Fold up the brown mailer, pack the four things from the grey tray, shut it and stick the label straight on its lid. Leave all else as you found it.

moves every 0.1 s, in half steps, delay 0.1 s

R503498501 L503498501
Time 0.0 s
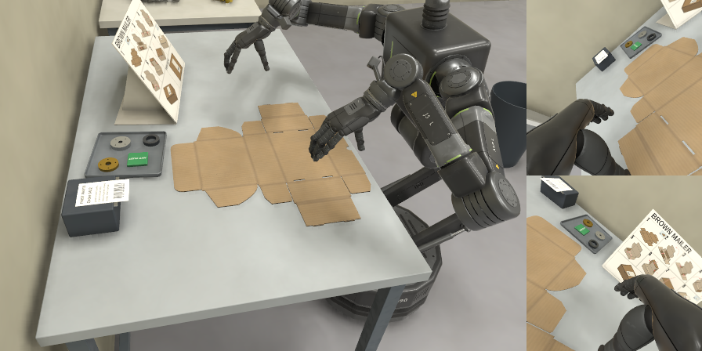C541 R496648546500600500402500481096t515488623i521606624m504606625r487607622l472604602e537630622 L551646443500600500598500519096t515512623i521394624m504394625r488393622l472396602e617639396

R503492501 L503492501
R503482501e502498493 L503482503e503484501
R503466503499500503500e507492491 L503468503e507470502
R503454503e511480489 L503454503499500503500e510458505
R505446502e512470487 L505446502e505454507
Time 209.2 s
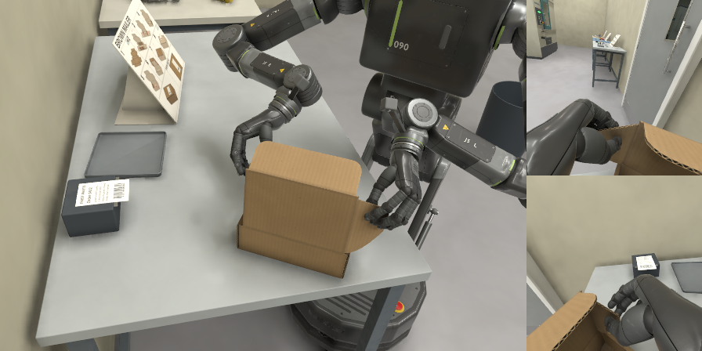C541 R501642418497569427400496500008t517539622i521567627m505555626r487550621l473553609e488621519 L559643389434567467464511593000t516454622i523443625m505439624r487434621l473444609e652636403

R500498494 L477498492506472504500l500501500
R500498494 L476500492507478502500i502520491
R501498491m500499500 L476502492506484500500
R501498491 L476502492
R501498491t501500500 L474502493504500499500
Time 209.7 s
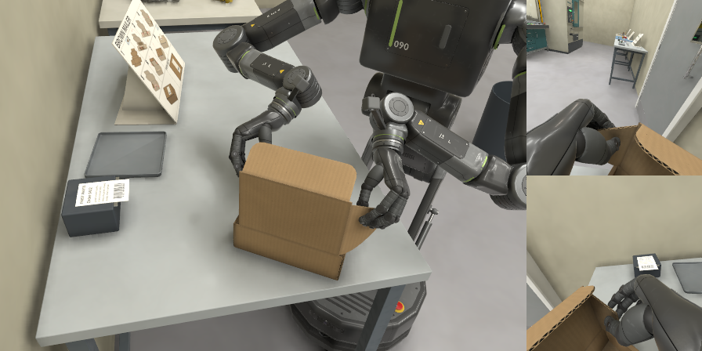C541 R501642416497569427400496500008t517539622i521567627m504555625r487550621l473553609e488621517 L553642386441568456445505583000t513454622i516443625m504439624r487434621l472445609e637638406

R500498494m501498500 L475502497504504499500
R500498496 L478502500504506499500
Lt508477488i503521491l499499500
hold
L498502501
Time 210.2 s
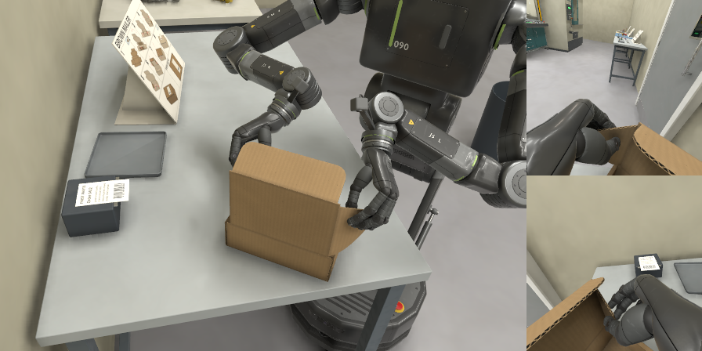C541 R501642415497569427400496500008t518538623i521567627m504555626r487550621l473553609e488621516 L549642385440569459447504585000t513453622i518443625m504439625r487434621l472445609e634637406

Rt499500500 Li498519492r500502500l501499500
hold
Rt499500501
R497498499506500498500t499499501i500501501m500499499r500501501 L502496499504504499500t502487494i495511496m500505498r500501500
R485496495512498493500 L502492495510512494500t500499500i498501500m500501500r500500499l499500500
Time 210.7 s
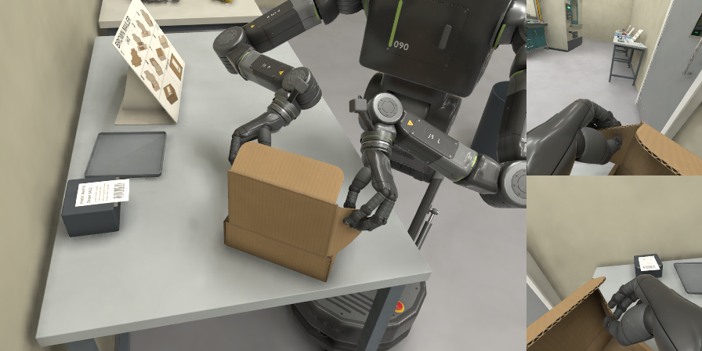C541 R500642415497569427400496500009t518538623i521567627m504555626r487550621l473553609e488621516 L548642385440569459447504585000t516454622i526444626m504439625r487435621l472444609e634637406

R481494495514494492500t499499500i500501500m500500499r500502500l500502500 L505492492512520493500t500501500i499499500m500499500r500499500l499499500
R485494499507492495500t500499499m500501499 L506494493509526495500t501501500i501499500m500499500r500498500l500498500e534486478
R491496505502492499500i500501499m500502499r500502500 L507496495504530499500t501499499i500501499m500500499r500500501l500499500e544486476
R495496508500492500500 L507496495500534500500t501500499i500500499m500500499r500499500l500499500
R492496507500494500500i500501500 L509496496500534500500t500504500i500497499m500496499r500496500l500497500
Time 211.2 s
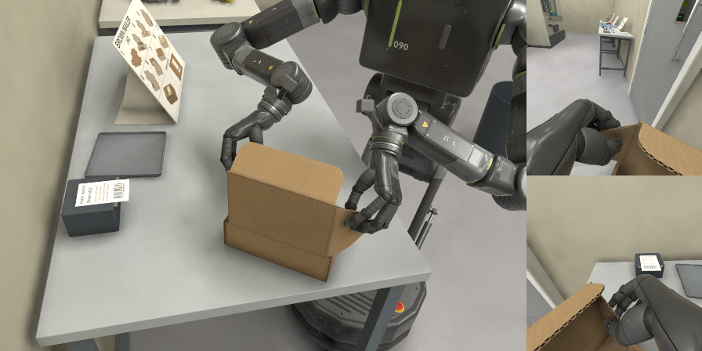C541 R497642414503574432400500496011t517536623i521568627m504556625r487552621l473555609e487618518 L548642384438574475462500593002t516456622i525441626m504437625r487433621l471443609e640635402

R490498506500496500500 L510496494500532500500t499514501i500492499m500492500r500492500l502492500
R491498505500496500500m501500500 L512498493500526500500t499514502i498492499m500492500r500494500l501488500
R491498505500494500500m501500501 L519498493498520501500i497496500m500497501r500498500
R494498502500494500500m500500501 L520498496498512501500t500505501m500502500r500502500l500496500
R494498502500496500500 L522498500i498502501m500504501r500503500
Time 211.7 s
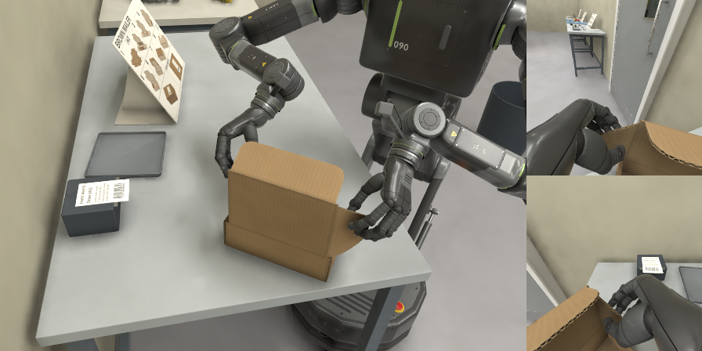C541 R495642416506574433400500491012t517536623i521570627m505558625r487553622l473555609e485616522 L551641383434574490486501599023t515469624i523433625m504429625r487426621l472432609e653632399

R499498503500496500500 L517498504m500504500r500504500
L511500502i499501500m500503500r500504500
Rm500499500 Lr500504500
Lr500503500
hold
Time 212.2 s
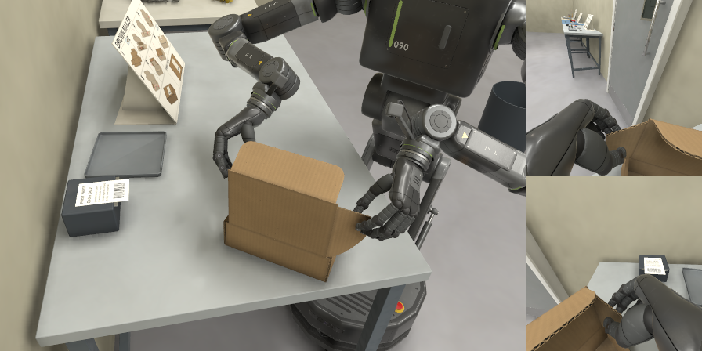C541 R494642416508574433401500488013t517536623i521570627m505558626r487553622l473555609e485615523 L554642383434574491488501599022t515471624i521435625m504434625r487433621l472432609e657632399

hold
L501496502e495518515
Le489544539
Rm500498499 Le483560556
Le480564564
Le475560568
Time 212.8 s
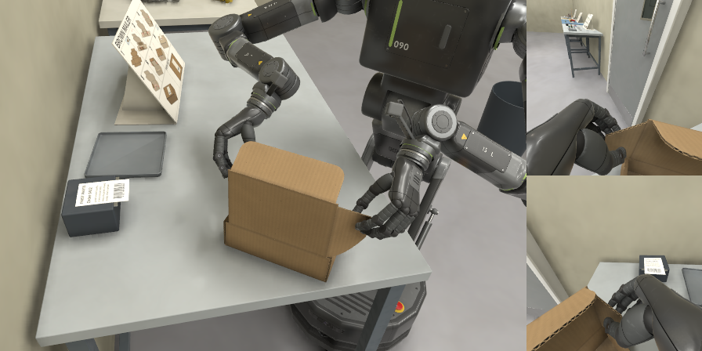C541 R494642416508574433401500488012t517536623i521570627m505557626r487553622l473555609e485615523 L554641383434574492488501599022t515471624i521435625m504434625r487434621l472432609e655638405

Le470558572
R502496499 Le465552576
Le473536558
hold
Rm499499500 L504500499
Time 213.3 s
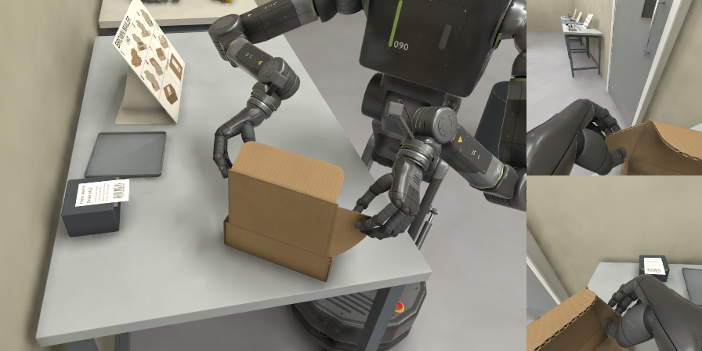C541 R494642416508574433401500488012t517536623i521570627m505557625r487553622l472555609e485615523 L554641384434574492489501599022t515471624i521435625m504434625r487434621l472432609e648651422

hold
hold
hold
R501498504499500503500 L497498514501486502500t500499500i500501500r500501500l500502500
R501496504 L493500526499474503500t500494498i500504499m500502499r500502500e466508518
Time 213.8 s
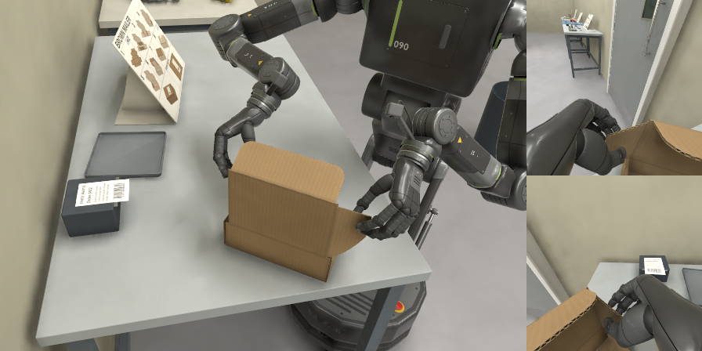C541 R494642416508574433401500488012t517536623i521570627m504557626r487553622l473555609e485615523 L554642383434574491488501599022t515471624i521435625m504434625r487434621l472432609e647652423

R501498504496500501500m501500499 L493498531499470503500t500499500i500501500m500501500e460506520
L495498521498472501500t501492498i500504499m500502499r500501500
R503498501m501500500 L495498515498474501500t501486496i500508498m500504499r500502500l500505500
R504498500 L493500516498476501500t501485495
R511498500 L492498514500476500500t501492497
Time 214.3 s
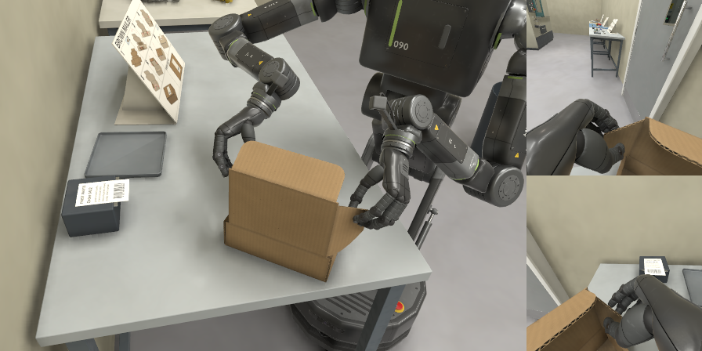C541 R494642416507573432401499488012t517536623i521570627m504557625r487553622l473555609e485615524 L552642388436573476466502594010t516462622i521439625m504437624r487436621l472435609e639653428

R517498500 L492498514501478502500t499513504i500496501m500499501l501497500
L492498514501478502500t499517506i500495502m500498502
R508498499498500501500 L492500514500480500500i500495502
L495500510500486500500t499504501i500498500
Li500501500
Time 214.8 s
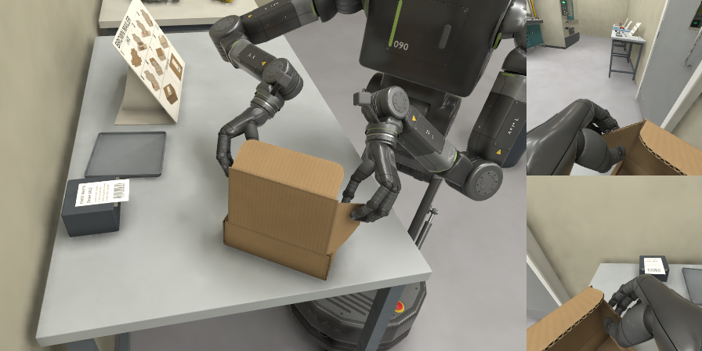C541 R495642416507572431401499488012t517536623i521570627m505557626r487553622l473555609e485616524 L550642391442573464448501586019t515471625i521436626m504437626r487436622l473434609e629653433

Lt500498499
Li500501500
Lm500501499
Lr501501500
hold
L502500499
Rm499499499
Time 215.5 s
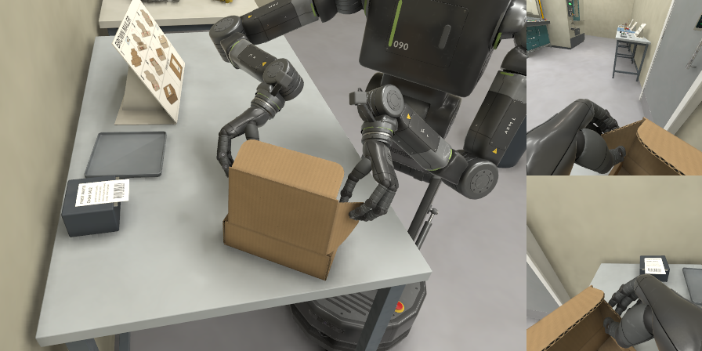C541 R495642416507572431401498488012t517536623i521569627m505557626r487553622l472555609e485616524 L550642391443573462446502584018t515469624i521437626m504437625r488436622l473434609e628653434

hold
Lm499501500
Lr499502500
hold
R503500503m501499500 L500500506498496501500m500501500l500501500
R505502507496498501500 L499502515496492501500m501501500
R507502508m501498500r500499500 L494502524495490504500t500498500i500502500l500504500e488500507
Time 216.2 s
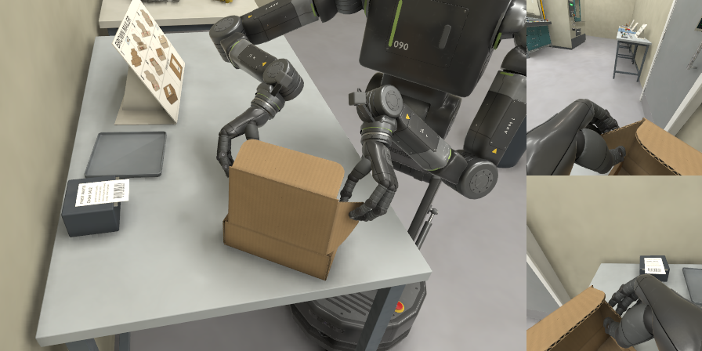C541 R496642416507572431401498488012t517536623i521569627m504557625r487553622l473555609e485616524 L550642392443572461445502583017t515469624i521437626m503437625r487437622l473435609e628653434

R510500505496498501500e498498505 L490502523497488503500t500499500i500501500l500501500e483494500
R511498500 L485500521i500502499l500503500e479490495
R511498496498500501500 L482500515498496501500i500502499m500502499l500499500e483490494
R511500496498500501500 L484500513e486490491
R511500496498500501500 L482500509e487490488
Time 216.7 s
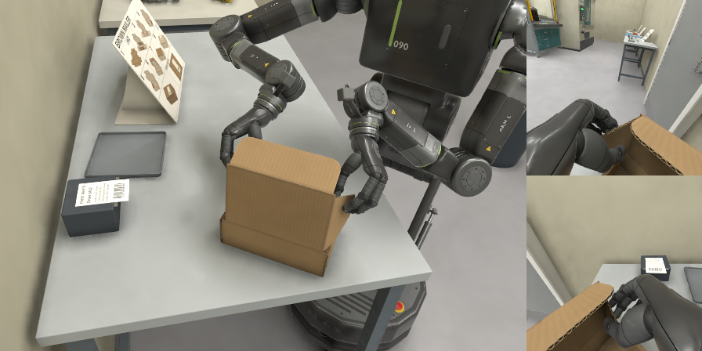C541 R497642417507570429401497487013t517536623i521570627m505557626r487552622l473555609e485616525 L547643396445570455439504579016t515468624i521437625m504437625r487438622l473437609e624652434

R511500496i500499500 L486498508i500504500m500502500e489492489
Rm500497499 L493498503m500502500
Li500505499m500501500
Rm500496498 Li500505499m500499500
Rt499501500i500497500
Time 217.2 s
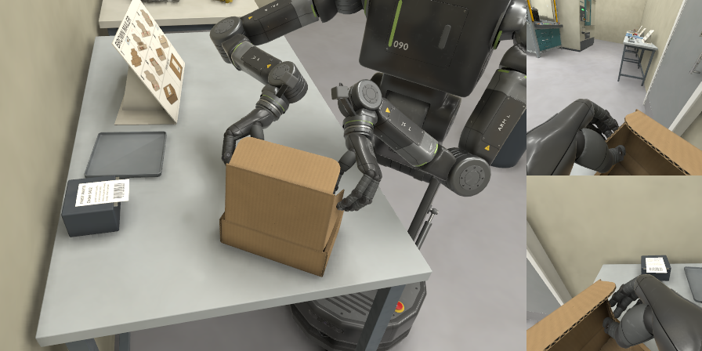C541 R498642417506570429401496488014t518536623i521571627m505558626r487552622l473555609e486617524 L545643398445570455439504579015t515468624i521437626m504440625r487438622l473436609e622651432

Rm500495498
Li500505498
Rt499502500i499496499
hold
L500498500i499504499
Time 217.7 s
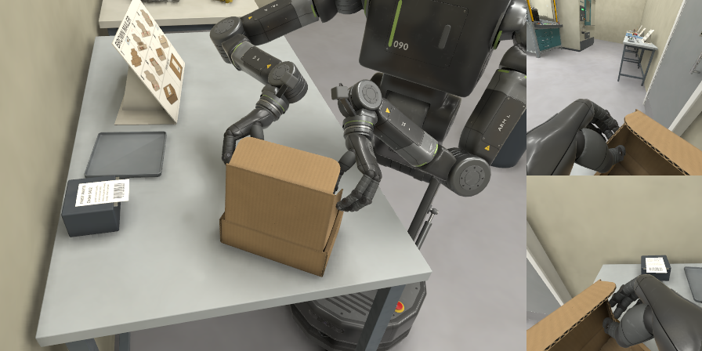C541 R498642417506570429401496488013t518535623i520570627m504557626r487552622l473555609e486617524 L545643398445570455439504579015t515468624i521439625m504438625r487438622l473436609e622651432

Ri500497500m500495498 L501498502498500501500i499503499
L498500505498498501500e497498497
Ri501497500 L493502509t500501500i500502499m500499500r500499500l500499500e493494492
Rt499503500 L487502511501498502500e487490490
Rt499503499 L487500510e486490492
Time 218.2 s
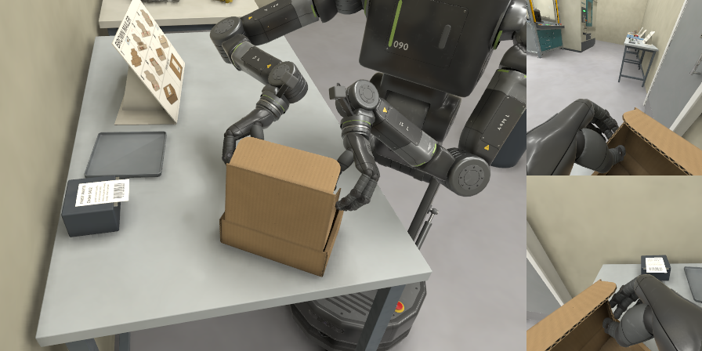C541 R498642417506570429401497488013t517535624i520569628m504557626r487552622l473555609e486617524 L544643399446570453438504578016t515469624i521437625m504438625r487437622l473436609e622650432

L491500505500500500500e490494495
hold
Rt499503499 L500498500
hold
Rt498503499
Ri500497499e508512503 Li501505499
Re517534506
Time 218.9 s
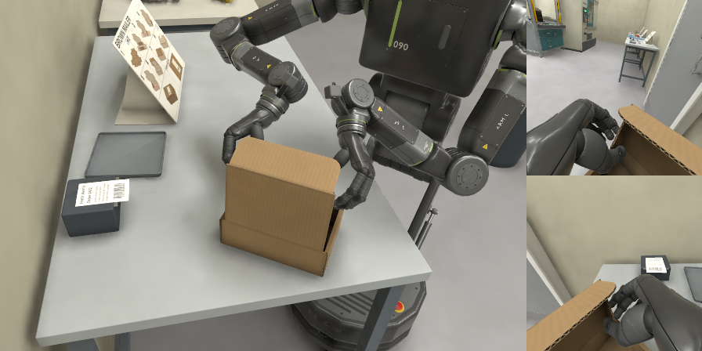C541 R498642417506570429401496488012t517536623i520569628m504556626r487552622l473555609e486617524 L542644400446570453438504578017t515469624i521436625m504437625r487437622l473435609e620649430

Re529550508
Re533556508
Rt499503499e539558506 Li499505499
Re543560505
Rm501496498e548562503
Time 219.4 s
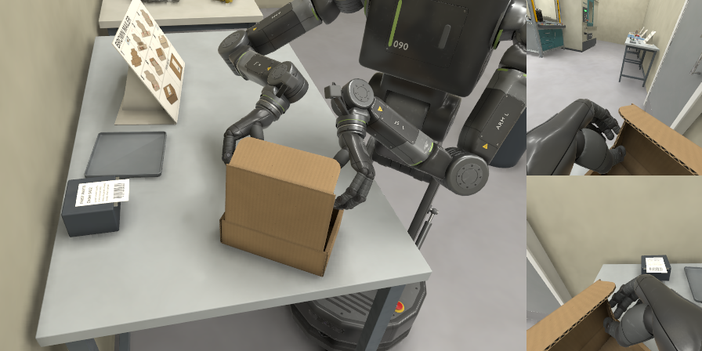C541 R498642416507570429401497488012t517536623i520569627m504557626r487552622l473555609e492628525 L542644400446570453437504578017t515469624i522437626m504437625r487437622l473435609e620649431

Re544552502
hold
Ri501497500
hold
hold
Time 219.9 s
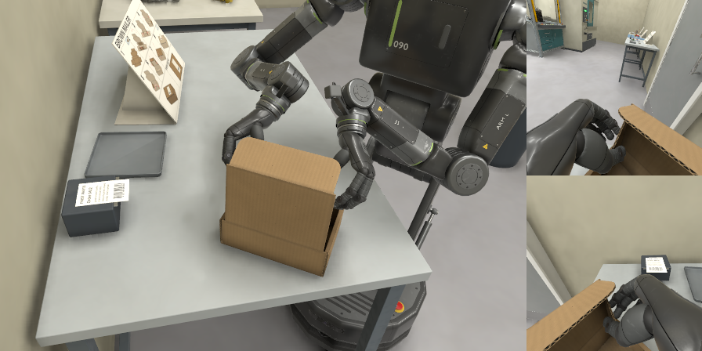C541 R498642417506570429401497488012t518537623i521569627m505557626r487552622l472555609e500637525 L542644400446570453437504578017t515469624i521437626m504437625r487437622l473435609e620649431

Rt498506498i500485496r501501500 Lt500495500i500502499m500505500r500506500l500504500
Rt500518494i499479494m500493497 Li500501500
Rt502528487i499474491m500490495 Lt500501500m500505500r500506500l500504500
Rt502525488i499478492m500490495 Lt500502500i500502499m500505500r500506500l500504500
Ri499479492m500488494r500499500l500499500 Li500504499m500505500r500506500l500504500
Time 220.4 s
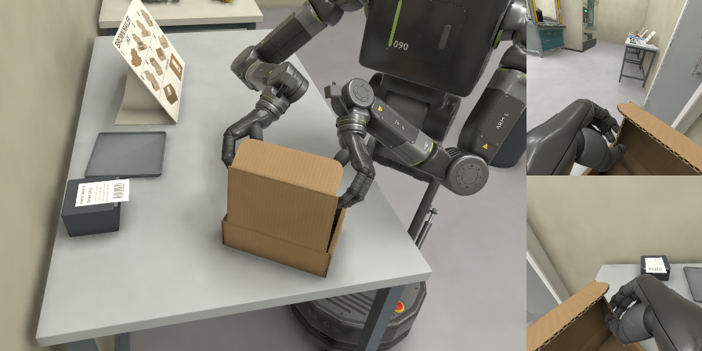C541 R498642417506570429401496488002t518543621i521563626m505556625r488553622l472555609e500637525 L542643400446570453437504578015t516468625i521433627m504443625r487443622l472439609e620649431

Lm500505500l500504500
R508500499500498500500 Lt500495499i500506499m500501500r501499500
Rm501488494 Lt500491498i500508498m500500499
R503500503496496500500 L503500501498502501500m500500499
R492504512490494502500 L508500505493502503500t500492498m500501499
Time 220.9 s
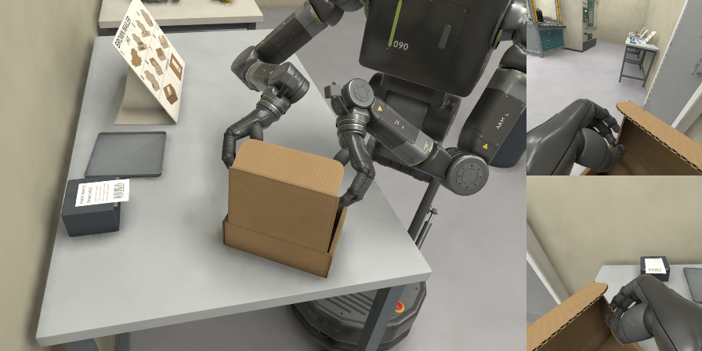C541 R498642417505570429401495488000t518544621i519562626m504556625r488552622l472554609e500637525 L542643400446570453437504578012t516466624i521432626m504446625r488446622l472444609e620649431

R488510520486494503500t500520490i501481493 L513504510487500505500t500492498i500509498m500503499
R498514522485496506500 L512508515484500508500t500493497m500504498
R509518522483496507500t500521490m501487494r500499500l500499500 L510512520482502509500t500492498i500509498m500505498r500501499l500501500e527522524
R513520523481498507500 L511516522482502509500t500492497i500509497m501506497e528524532
R514524525481498505500 L509520524481502507500t500491497i500510497e528522532
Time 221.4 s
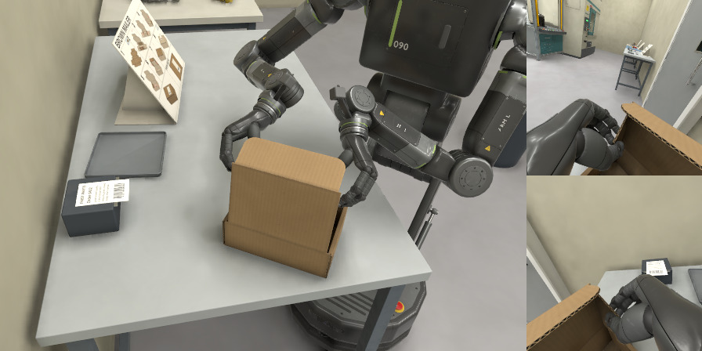C541 R496645421504560420402489486000t518544621i520560625m504555625r488552622l472554609e501638536 L545646403443561445437510577007t516462623i521435626m503446625r488446621l472444609e625652433

R511526524481500505500 L509522524479502508500t500490497m501507497e531522535
R511528522481500505500 L509524522479502508500e530520533
R512530521481498507500 L508526521480502510500t500489496i499510497m500508496
R512532519481498507500 L507526519480502510500t500488495i499511497m500508496r500501500l500501500
R509534518481498507500 L508528516481502507500t500487495m501509496
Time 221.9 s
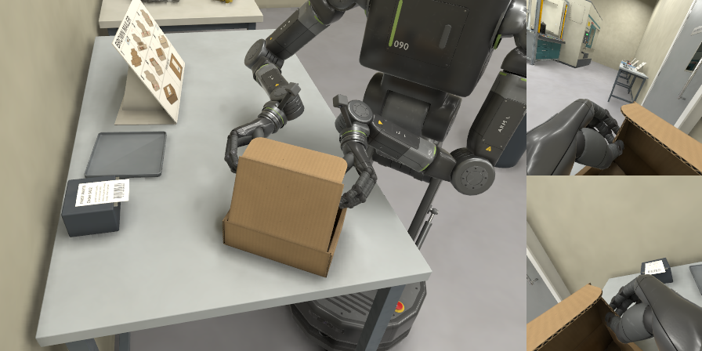C541 R498650427501546411403480489000t518544622i520560625m504555625r488551622l472553609e509641547 L547651408439546435436519574004t516460623i521437625m504446625r488447621l472445609e632657440

R507534517481500505500 L508530516481502507500t501486495i500511497
R503534514483500505500 L510530513483502507500t501485494e520508514
R502530512485500506500t499521489m501486493 L506526510485502506500t500484493i500511496m500510495e520510518
R502528510489498504500 L505522507487502505500e519508521
R500522506493498503500 L503516503491502504500t500482492i499512496m500512494r500501500e515506516
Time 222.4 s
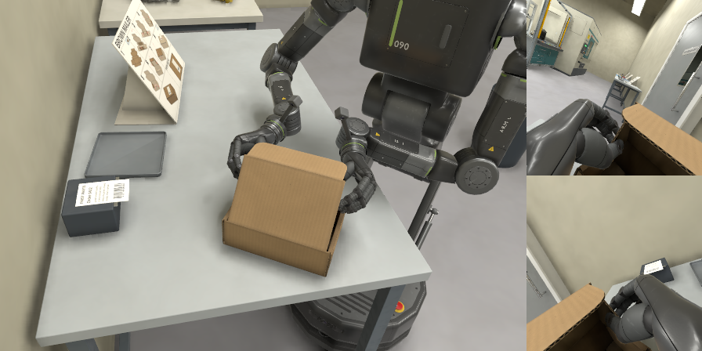C541 R499656430498532405404473493000t518544622i520559625m504555626r488551622l472553609e520647554 L549657411437533429434527570001t516459623i521440625m504446625r488448621l472446609e637659443

hold
Lt502481492
R499506498 Lt502480491i500512496m502512494
Lt502478490i500513495m502513493l500501500
hold
R500500496t499522489i500485495m501486492 L497498497t502477489i499515495m503513493
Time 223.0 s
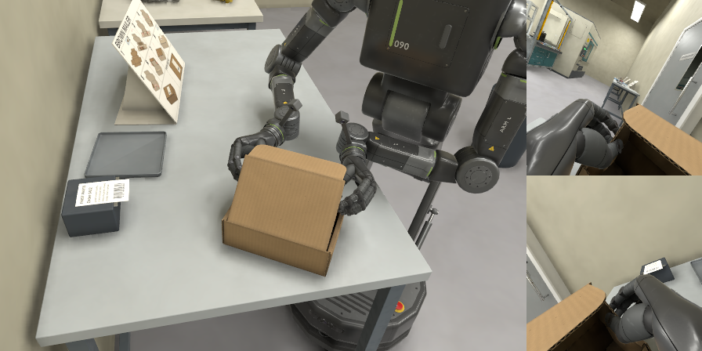C541 R499657431498529404404472493000t518544622i520559625m504554626r488551622l472553609e524648556 L550659412437529428434528570000t516459622i521440625m501448625r488449621l472446609e638660445

R502494493 L495496498t502476488i499515494
R507492491 L492494497
R511494489 L490496497
hold
Lt500476488i500516494m504514492
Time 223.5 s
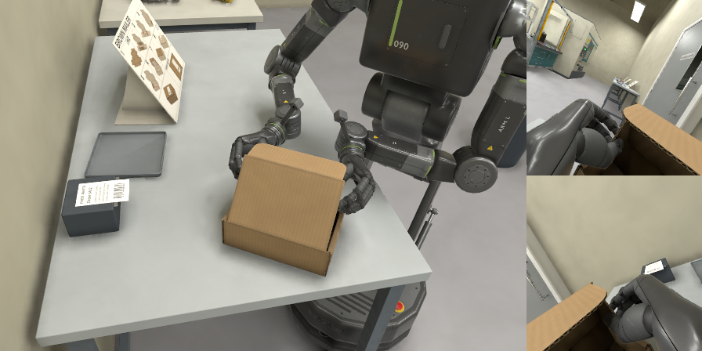C541 R500656430498529404404472493000t517543622i520560626m502553625r488551622l472553609e523648555 L549658412437530428434528569000t517458622i520440625m501448625r488449621l472447609e637659446

hold
hold
hold
R507504495 L497502499501504502500t497477489
R509508496t498523488i501484494 L497504499
R510512498 L497508499
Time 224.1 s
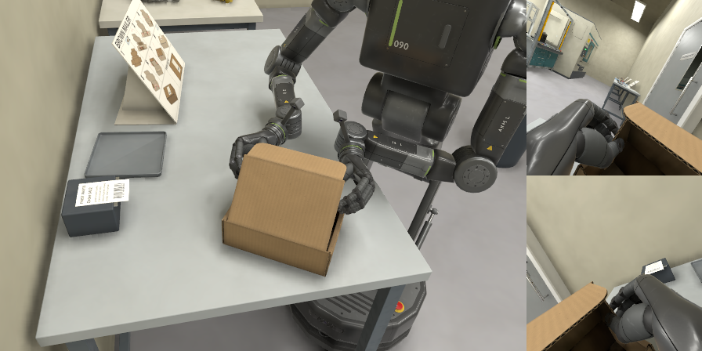C541 R500656430498529404404472494000t518543622i520560626m502553625r488551622l472553609e524649555 L549658412438530428433528569000t518458622i520441625m503448625r488449621l472447609e637659446

R510516498 L498510501
R508516499 L500510500
R506516500 L499510498t496477489m502515491
L499506498
Rt495523488i498483493
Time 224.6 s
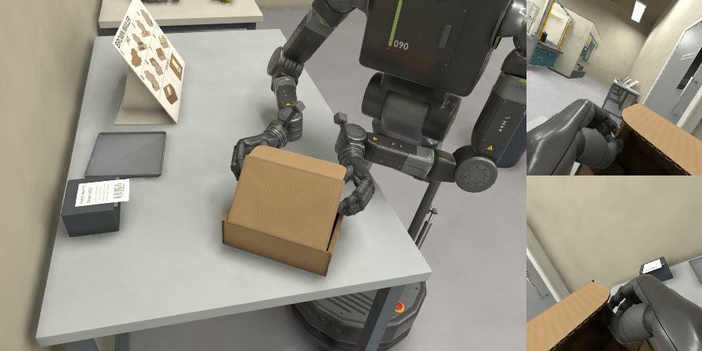C541 R501658431497529404404472494000t519543622i522561626m503552624r488551622l472553609e526649555 L550660412437529428433528569000t517458623i520441625m503447625r488449621l472447609e638660446

Li501513495
hold
R505506496
hold
Rt497521490i500484495
